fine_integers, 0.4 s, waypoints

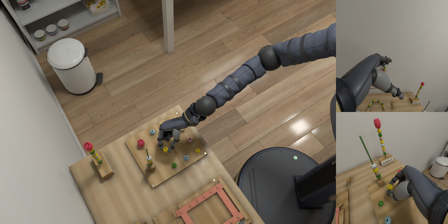R 641 -30 75, 20 66 -72, 96 -29 0, 7, tips 15 30 125, 15 61 126, 7 44 69, -10 41 61, -22 40 55. L 479 311 411, 75 -54 -38, -66 -62 -42, 96, tips 15 12 123, 21 -106 124, 4 -106 125, -13 -107 122, -28 -104 102. Base. Camera 595 351 1154, 3 -44 -90, -100 -2 -3
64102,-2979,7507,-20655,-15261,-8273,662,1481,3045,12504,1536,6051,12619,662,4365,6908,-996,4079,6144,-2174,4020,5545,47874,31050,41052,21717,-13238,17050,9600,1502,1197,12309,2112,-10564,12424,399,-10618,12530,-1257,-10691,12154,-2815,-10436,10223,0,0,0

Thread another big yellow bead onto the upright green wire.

65025,-1720,17044,-20636,-15284,-8259,0,1531,3710,12364,1607,5387,12442,654,4354,6883,-1004,4099,6140,-2145,4018,5532,47886,31073,41042,21721,-13236,17048,9600,1501,1195,12310,2112,-10563,12425,399,-10616,12531,-1257,-10692,12153,-2815,-10435,10223,-29,0,-2
